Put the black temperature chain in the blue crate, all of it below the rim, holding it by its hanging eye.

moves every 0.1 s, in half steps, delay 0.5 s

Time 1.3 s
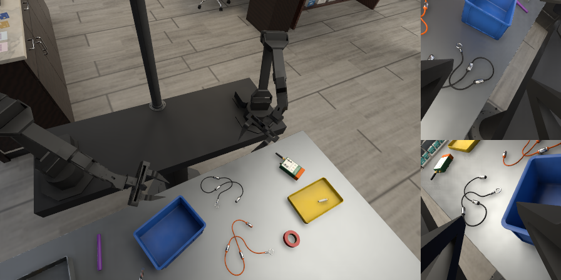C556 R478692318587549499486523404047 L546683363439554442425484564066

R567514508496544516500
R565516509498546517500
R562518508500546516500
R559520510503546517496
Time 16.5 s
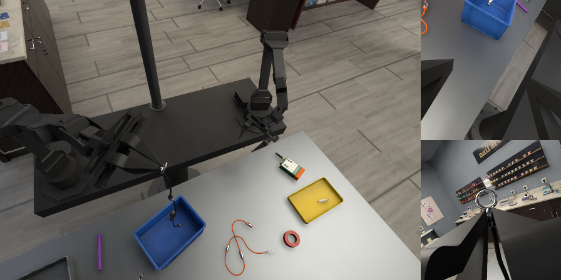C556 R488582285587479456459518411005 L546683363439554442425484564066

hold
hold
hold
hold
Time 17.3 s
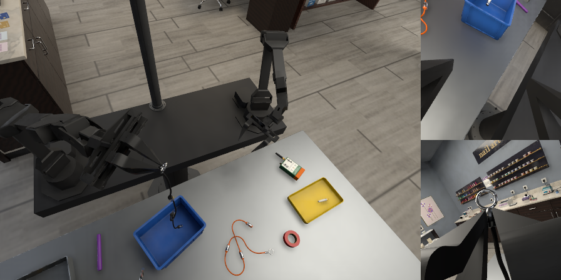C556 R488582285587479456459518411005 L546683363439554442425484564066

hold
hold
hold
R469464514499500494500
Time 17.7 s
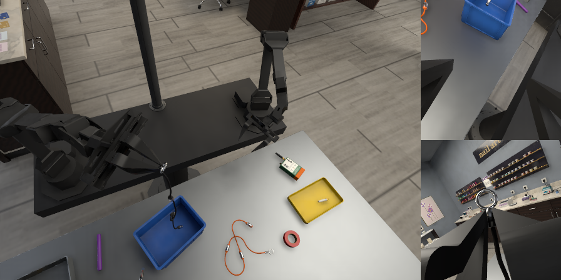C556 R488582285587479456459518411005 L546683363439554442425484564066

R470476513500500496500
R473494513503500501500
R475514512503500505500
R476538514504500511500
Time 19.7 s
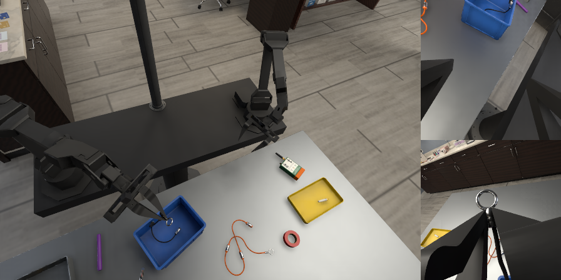C556 R486641277580533451444515419005 L546683363439554442425484564066

R500632516516498532500
R518618543514490529500
R539604572511484523500
R556588592509478520500
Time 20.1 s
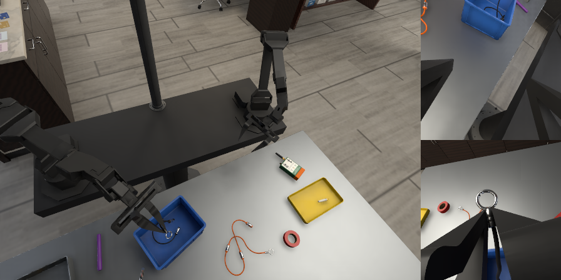C556 R484661275573549452440512421005 L546683363439554442425484564066

R566580603507476519500
R565578596506478518500
R562580582506480518500
R544588556506486518500
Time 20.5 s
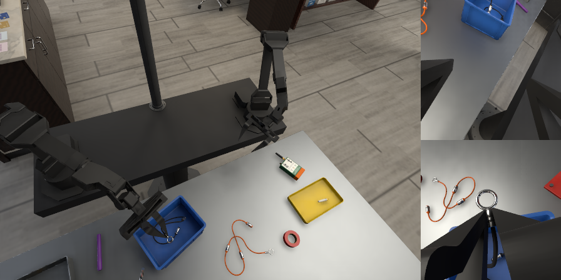C556 R483682276562565457438509422005 L546683363439554442425484564066

R526594529507494519500
R512592505505500520500
R504588491504502519500
R498576485505504516500
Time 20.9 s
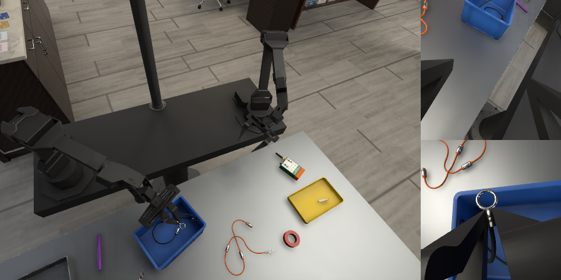C556 R491697291558575468446506416005 L546683363439554442425484564066

R496564481504504514500
R498546480
R500528484501502506500
R502512487
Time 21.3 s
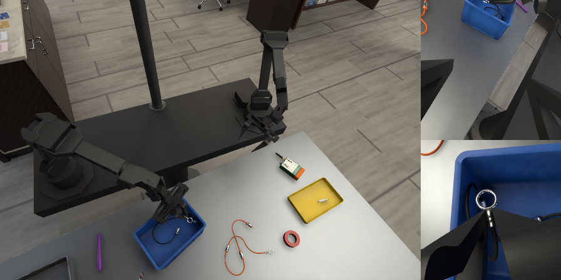C556 R496713297550582474450503414005 L546683363439554442425484564066

hold
hold
hold
hold
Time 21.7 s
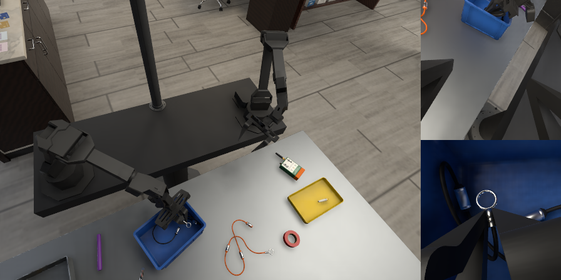C556 R494726296542587475448500414005 L546683363439554442425483564066

hold
hold
R508486493498502497519
hold
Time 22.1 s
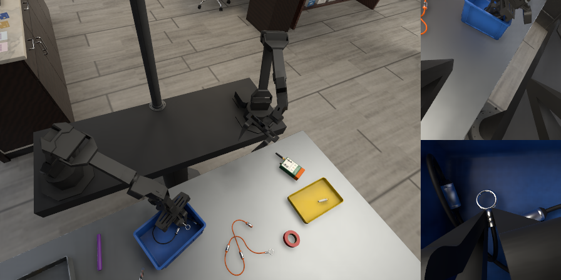C556 R494729295540589475448499415005 L546683363439554442425483564066

hold
hold
R507482496
R507474496
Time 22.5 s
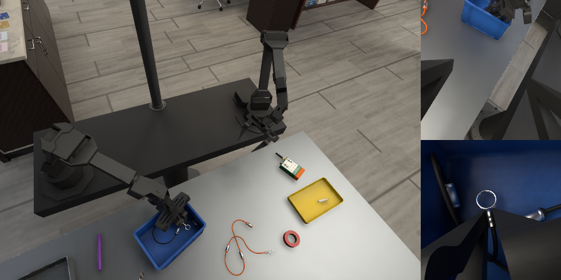C556 R494729295540589475448499415005 L546684363439554442425483564066

R505458497
R504432500
R504398502
R501356506
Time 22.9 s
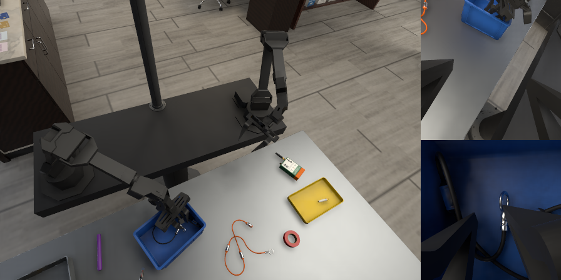C556 R494729295539588475448499415024 L546684363439554442425483564066

R499320510
R492302514494498482500
R483298519490498478518
R472304523486498471500
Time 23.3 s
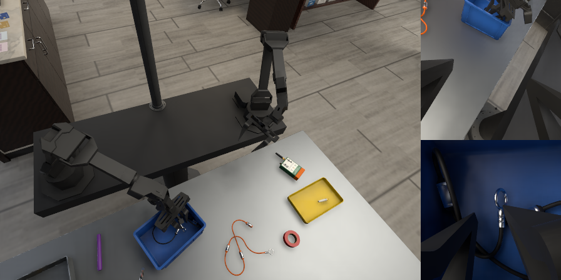C556 R492730295536590476447498415024 L546684363439554442425483564066

R461320529484498468511
R455348533485500470500
R457374534488500475500
R465400527489498481500
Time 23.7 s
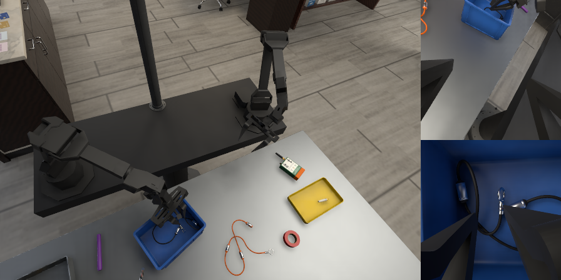C556 R490715296536590476447498415024 L546684363439554442425483564066

R473424521492498486500
hold
R488456507
R491462505
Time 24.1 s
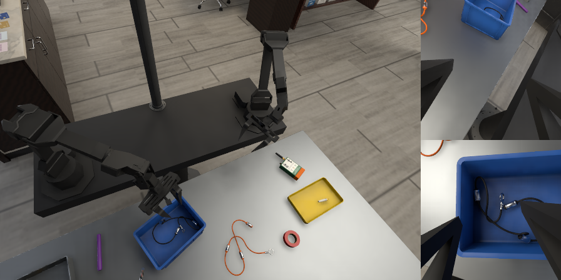C556 R485692299546584471447499415053 L546684363439554442425483564066

hold
hold
hold
hold
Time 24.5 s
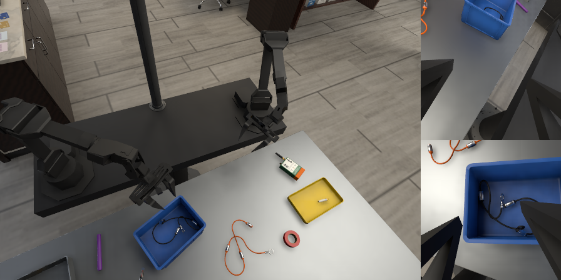C556 R481684303550580468448499415053 L546684363439554442425483564066

hold
hold
hold
hold
